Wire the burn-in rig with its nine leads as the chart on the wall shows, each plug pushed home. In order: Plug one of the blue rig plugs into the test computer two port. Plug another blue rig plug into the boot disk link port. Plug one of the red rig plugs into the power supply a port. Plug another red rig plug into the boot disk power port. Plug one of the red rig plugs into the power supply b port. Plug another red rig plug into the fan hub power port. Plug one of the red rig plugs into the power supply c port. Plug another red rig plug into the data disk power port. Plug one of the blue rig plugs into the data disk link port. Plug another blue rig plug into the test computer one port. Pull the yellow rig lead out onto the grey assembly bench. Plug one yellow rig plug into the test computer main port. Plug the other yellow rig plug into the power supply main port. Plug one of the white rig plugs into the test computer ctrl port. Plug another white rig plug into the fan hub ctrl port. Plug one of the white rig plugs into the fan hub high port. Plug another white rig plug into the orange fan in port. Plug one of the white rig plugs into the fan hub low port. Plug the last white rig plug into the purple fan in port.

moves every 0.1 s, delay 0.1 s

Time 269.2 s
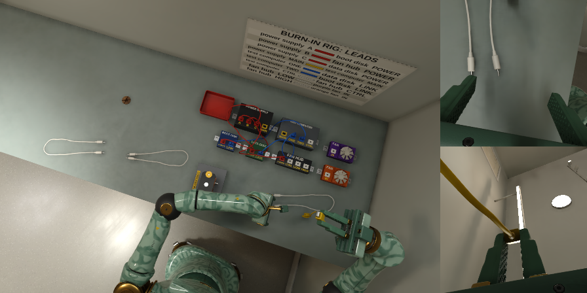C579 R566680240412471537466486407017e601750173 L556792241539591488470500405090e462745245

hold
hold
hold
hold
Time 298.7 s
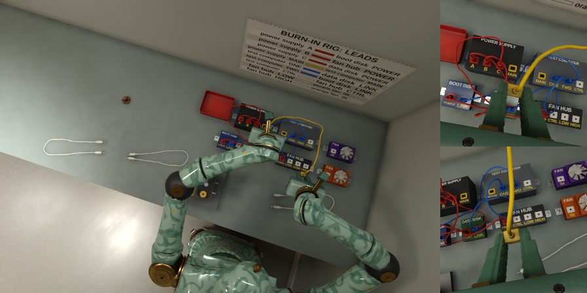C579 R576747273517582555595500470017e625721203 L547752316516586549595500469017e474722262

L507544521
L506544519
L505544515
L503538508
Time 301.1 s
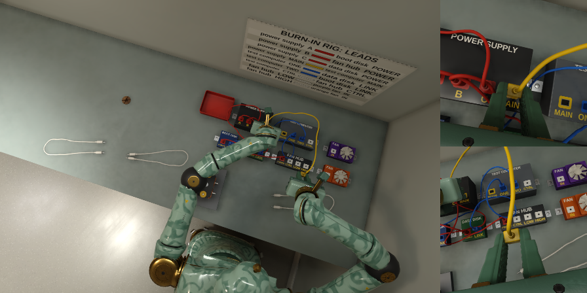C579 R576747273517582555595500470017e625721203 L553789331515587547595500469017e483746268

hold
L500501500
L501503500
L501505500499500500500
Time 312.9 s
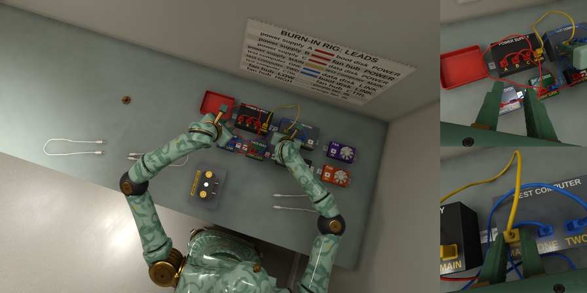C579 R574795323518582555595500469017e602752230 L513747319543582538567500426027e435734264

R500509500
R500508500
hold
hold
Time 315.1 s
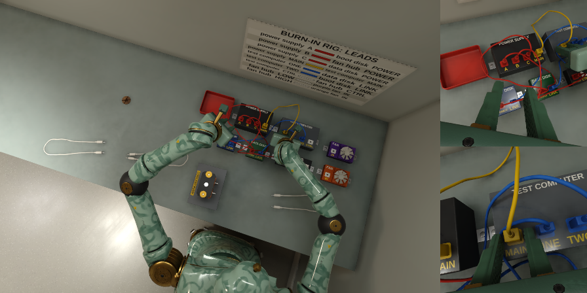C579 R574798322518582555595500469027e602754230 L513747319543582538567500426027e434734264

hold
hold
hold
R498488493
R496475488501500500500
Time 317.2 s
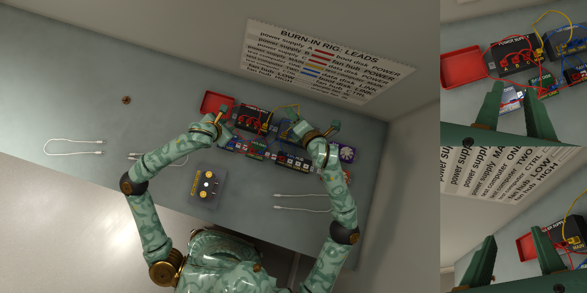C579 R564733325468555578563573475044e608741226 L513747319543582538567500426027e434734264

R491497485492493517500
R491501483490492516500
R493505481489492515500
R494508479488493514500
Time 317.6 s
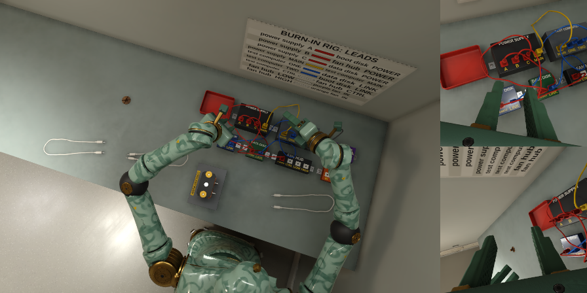C579 R560731319448553567547584471044e609744225 L513747319543582538567500426027e434734264

R496512478486493513500
R497514477485492511500
R498518476484493510500
R500520475483494509500
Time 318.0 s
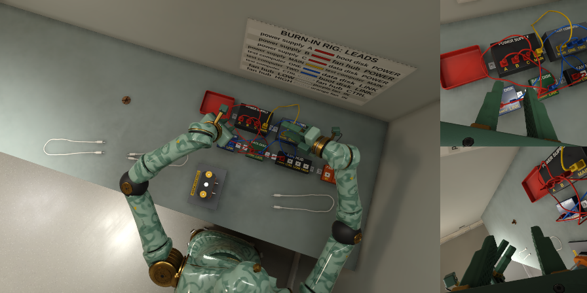C579 R559736311432553551535584459044e613748225 L513747319543582538567500426027e434734264

R502523474482494508500
R504524473482494507500
R505527472481494506500
R507528471481495504500
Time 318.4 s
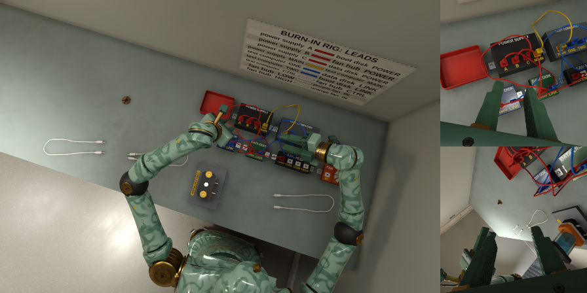C579 R559745300422554531529576442044e617754223 L513747319543582538567500426027e434734264

R508529471480495503500
R510530471480495502500
R512532471480496501500
R513532470480496500500
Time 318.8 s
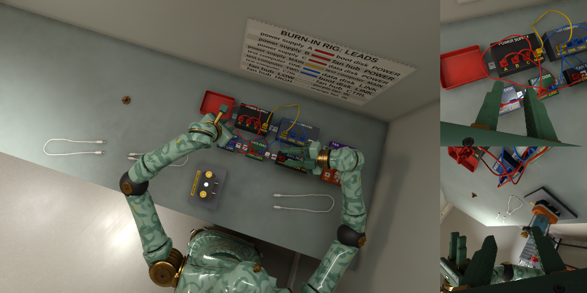C579 R563757289418556510530559425044e622760220 L513747319543582538567500426027e434734264

R515534470479497498500
R517534470479497497500
R518535470480497496500
R520537470480498496500
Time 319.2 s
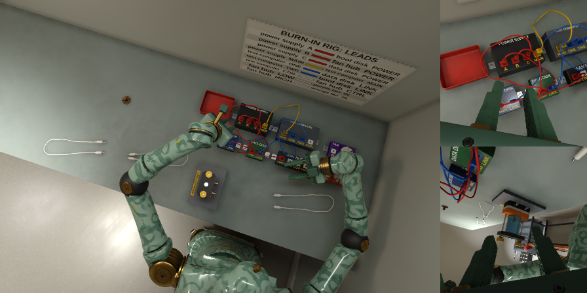C579 R569771277418557491534535413044e627765215 L513747319543582538567500426027e434734264

R521539470480498495500
R521540472481498494500e508513488
R515537479487498495500
R508531488493499497500
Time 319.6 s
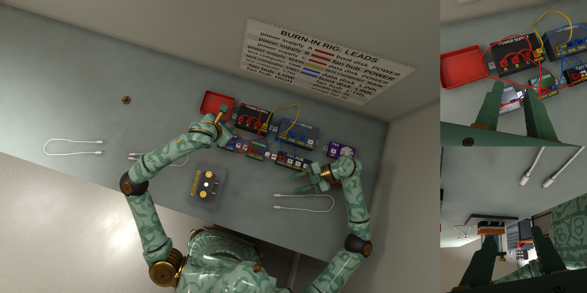C579 R578786265422557473538507408044e632770210 L513747319543582538567500426027e434734264

R503518495497500498500
hold
hold
hold
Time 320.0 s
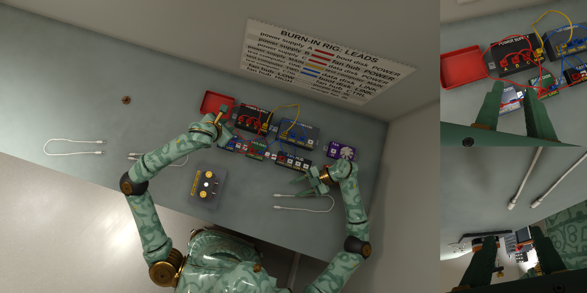C579 R580795262424557468538500408044e632774208 L513747319543582538567500426027e434734264

hold
hold
R500499500
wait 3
R492504496500500500497
R483509491
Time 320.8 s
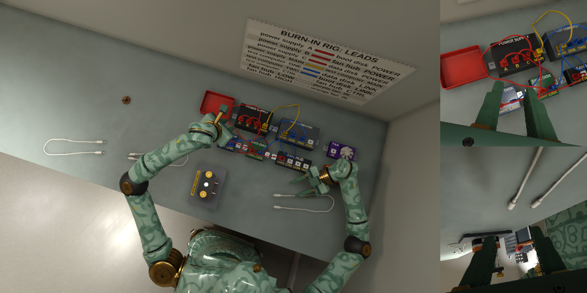C579 R580795262424557468538500408043e632773208 L513747319543582538567500426027e434734264

R475516487
R473520486
R476522488
R483520491
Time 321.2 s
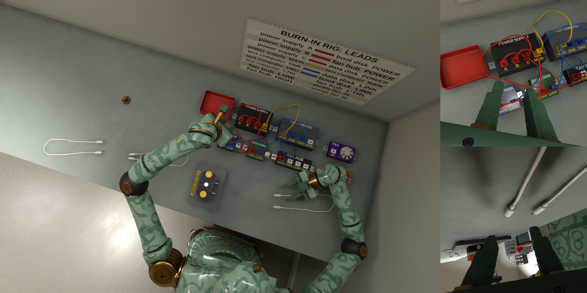C579 R570802258425557468539500408041e632780206 L513747319543582538567500426027e434734264

R490518494
R495516497
R497512498
R499509499
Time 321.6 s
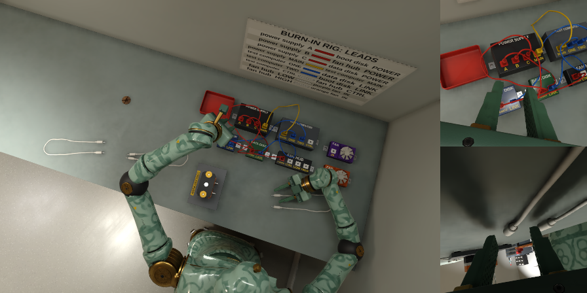C579 R566810256424557468538500408041e631786204 L513747319543582538567500426027e434734264

hold
R500501499
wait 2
R500500501
R500498502500500499460
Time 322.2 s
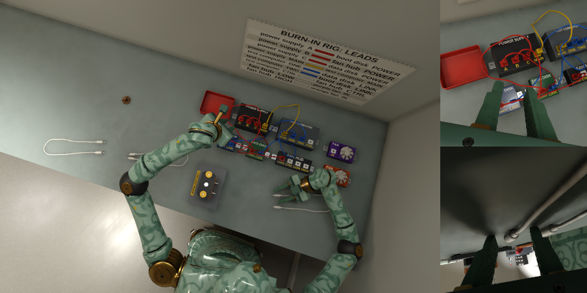C579 R566811256424557469538500408041e631787204 L513747319543582538567500426027e434734264

hold
hold
hold
hold
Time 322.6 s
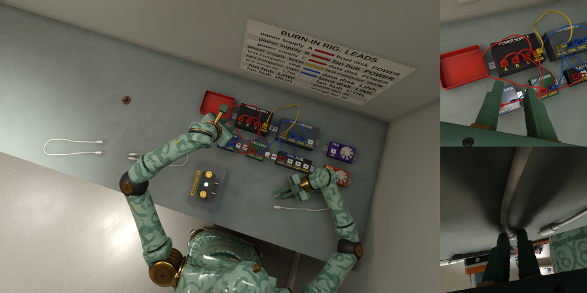C579 R566811256424558469538500408010e631786204 L513747319543582538567500426027e434734264

hold
L505497502503497499540
L511494505506494498540
L519490508510492496540e507494500
L524487509513491493530
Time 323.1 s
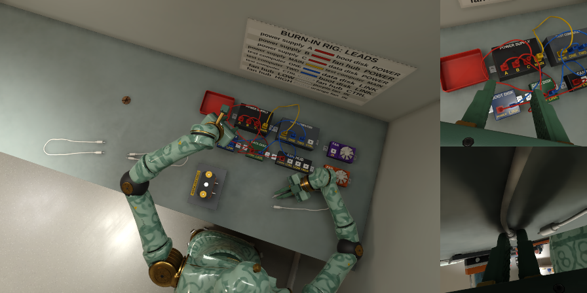C579 R566811256425558469538500408010e631786204 L515746320542580543570502429060e436734264

L527483507515491491500
L529482505516493491500
L531480501516496490500
L532479497516499489500
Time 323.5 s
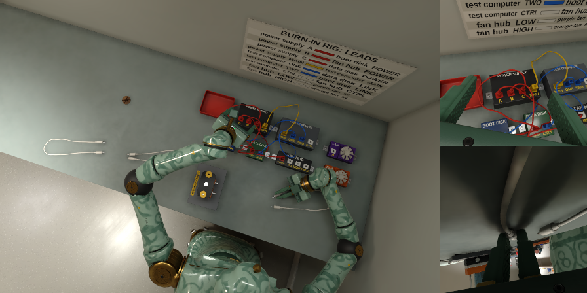C579 R566811256425558469538500408010e631786204 L526740323543565563578507438090e440732265

L534479492516502488500
L536481488515504489500
L537482482514508489500
L537484477513510490500e510506504
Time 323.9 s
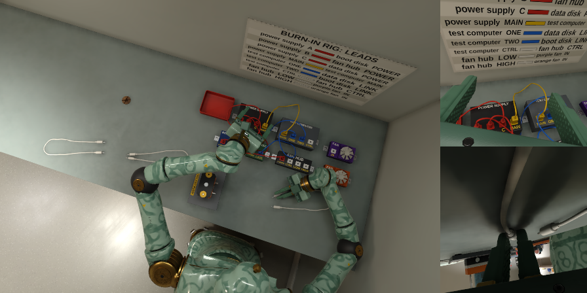C579 R566811256425558469538500408010e631786204 L540732321552542574579508439090e445733267

L536489471512513492500e508508504
L536494467510515493500e507509504
L534499463508517495500e507510504
L531504460506518497500
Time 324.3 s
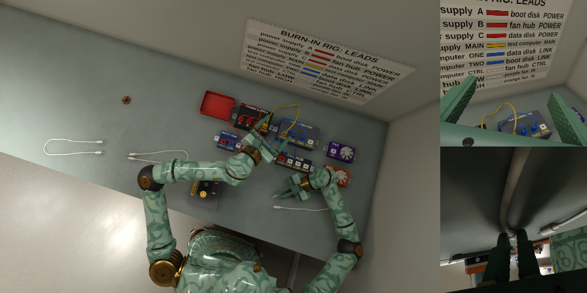C579 R566811256424558469538500408010e631786204 L555727310569523569569511428090e449736268

L526511458504519500500
L523517457502519502500
L518522457501519504500
L514526457500519506500
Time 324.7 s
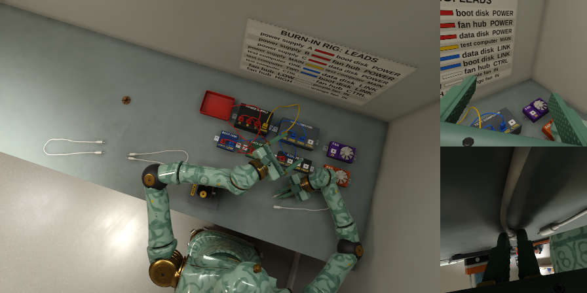C579 R566811256425558469538500408010e631786204 L568733291586519547545515412090e451741270

L507531459498517509500
R500497499 L502533461497516511500
R500486499 L497535463496515512500
R499473500 L493537466496514514500
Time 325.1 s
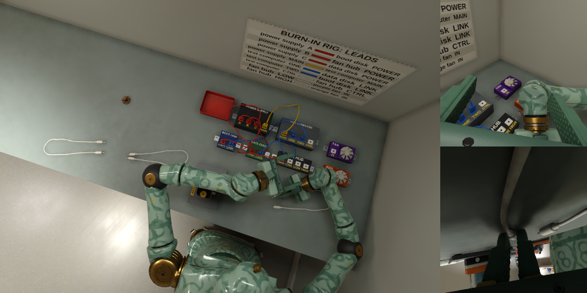C579 R566810256425558469538500408010e631786204 L571744276592529528523517404090e451741270

R499457499499497499500 L488539470496512515500
R498447497497493498500 L484539472496510516500
R498442496496488497500 L479539475496508517500e495492497
R497442495496484496500 L475538478496507518500
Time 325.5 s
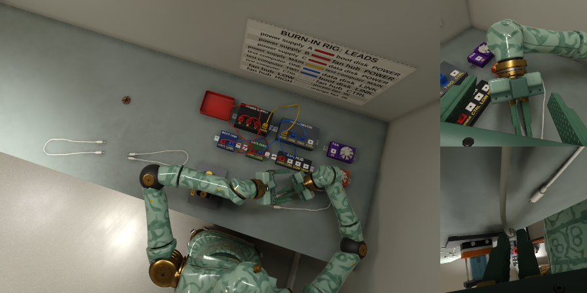C579 R566795256427558465542498409010e631778208 L567760264587548510503514401090e448740269

R497442494497483495500 L471537482496506519500
R496442495499484496500 L469535484496505519500
R495445496502487497500 L467533487497503519500
R494448497504492499500 L465531489497502520500
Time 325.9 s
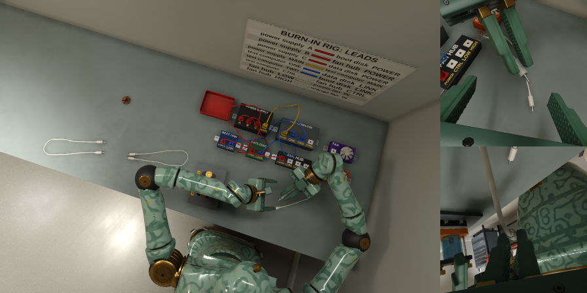C579 R565771254441561447561491421010e624757218 L556776256572569500492508401090e445738268

R493453498506497500500e490462500 L462528492498500520500
R493458499507500501500 L462525494498499519500
R493463500508502501500 L467520497499499516500
R493466501508504502500 L474514499500499513500
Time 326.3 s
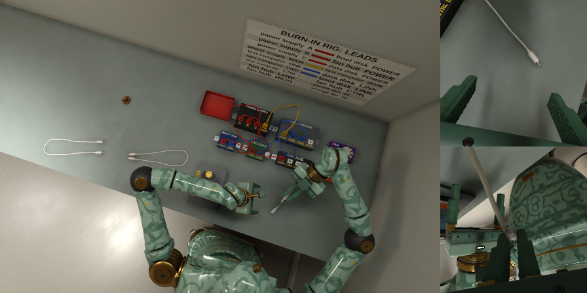C579 R562751253445566448566496425010e619741218 L541788252551586496490502401090e442735267

R493468502509506502500 L485507500
R493469502509508502500 L495502499500500503500
R493470502510509502500
R493470502511509503500
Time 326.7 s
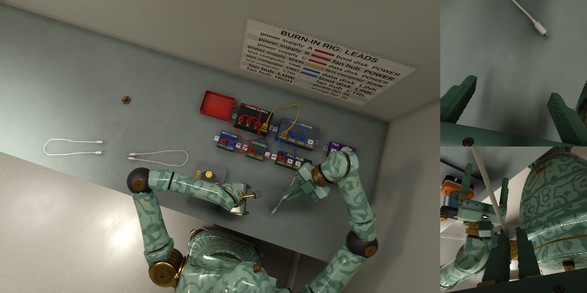C579 R559738254440570461560507421010e619735217 L534792252541591496490500400090e441734266

R492470503511510503500
R491469503512512503500
R491469503512512502500
R492469503512512502500
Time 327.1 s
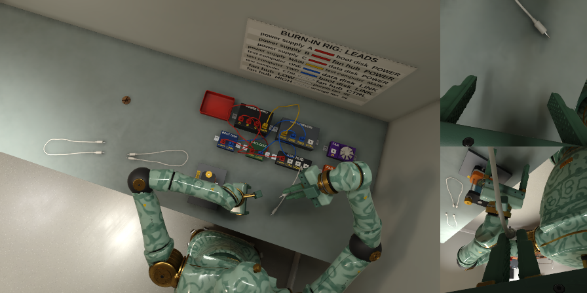C579 R556726255433572482548522415010e620732215 L534792252540591496490500400090e441734266

R492469503511512502500
R492469503510511502500
R492469503508509502500
R492469503507508502500
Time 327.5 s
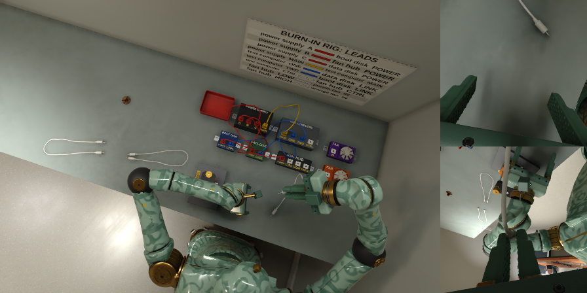C579 R553713256430572504533537413010e619727212 L534792252540591496490500400090e441734266

R492470502506507502500
R492470502505506501500
R492473501504504501500
R493476500502503501500
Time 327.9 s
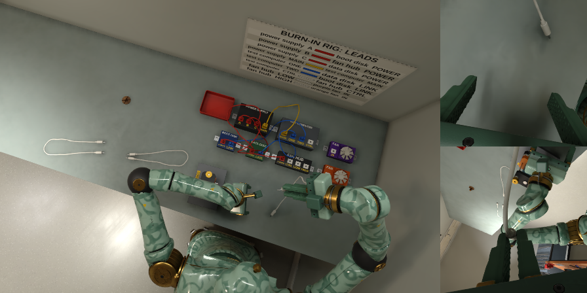C579 R549701258430569517523545414010e615719211 L534792252540591496490500400090e441734266

R494480500501502501500
R495482500501501500500
R495485500
R496488500501501500500
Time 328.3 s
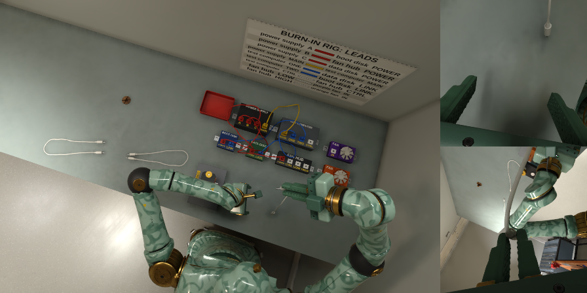C579 R547692258430568521520547414010e610713209 L534792252540591496490500400090e441734266

hold
hold
hold
R500499499
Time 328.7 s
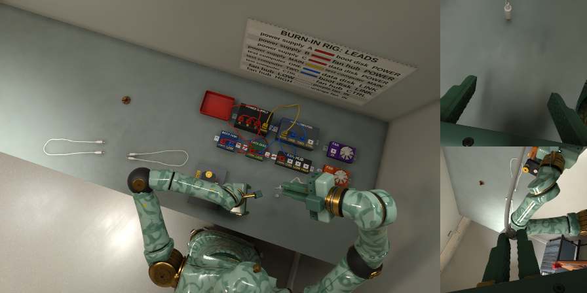C579 R546689258430568522519548414010e607710209 L534792252540591496490500400090e441734266

hold
hold
hold
hold
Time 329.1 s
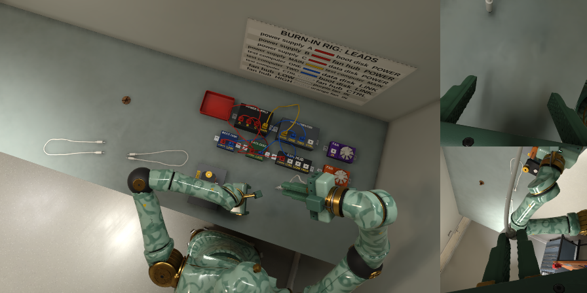C579 R546689258430568522519548414010e607710209 L534792252540591496490500400090e441734266

hold
hold
hold
hold
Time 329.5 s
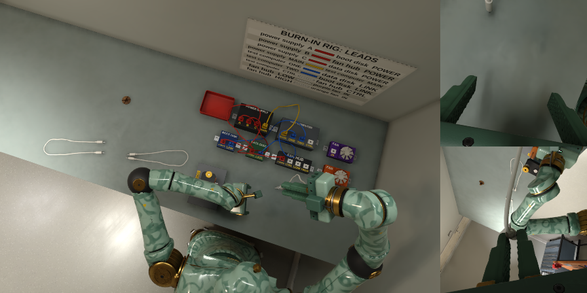C579 R546689258430568522519548414010e607710209 L534792252540591496490500400090e441734266

hold
hold
hold
hold
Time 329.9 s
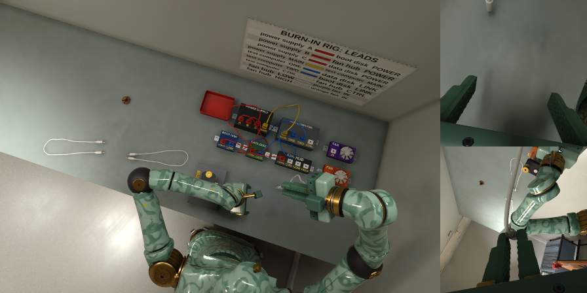C579 R546689258430568522519548414010e607710209 L534792252540591496490500400090e441734266

hold
hold
L505502500501496498460
L510505501501492496460
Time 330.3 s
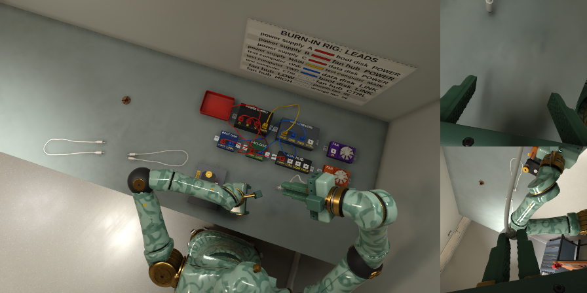C579 R546689258430568522519548414010e607710209 L534792252540591496490500400090e441734266

L515508502502487493460
L519509503502485491484
L520509503502484491500
L519509503503484491500
